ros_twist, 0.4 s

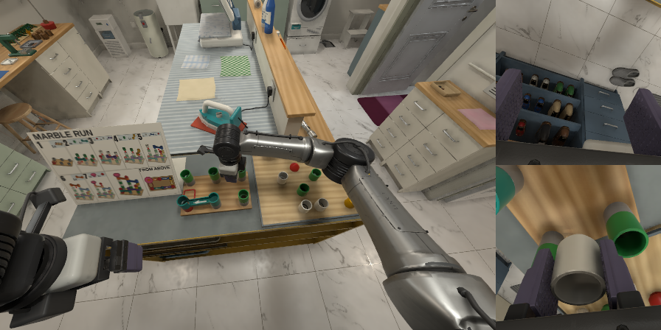R 522 -60 139, -1 0 -100, 89 -46 -1, 39. L 300 205 339, 0 0 -100, 0 -100 0, 94. Base. Head -18 57. Camera 226 -21 657, 51 -17 -84, -31 -95 0

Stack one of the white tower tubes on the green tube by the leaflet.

right_twist: {linear: {x: 0.108, y: 0.222, z: 0.003}, angular: {x: 0.00, y: 0.00, z: 0.00}}
right_gripper: {position: 0.029}
left_twist: {linear: {x: 0.000, y: 0.000, z: 0.000}, angular: {x: 0.00, y: 0.00, z: 0.00}}
left_gripper: {position: 0.094}
cmd_vel: {linear: {x: 0.000, y: 0.000}, angular: {z: 0.000}}
head: {pan: 0.00, tilt: 0.00}
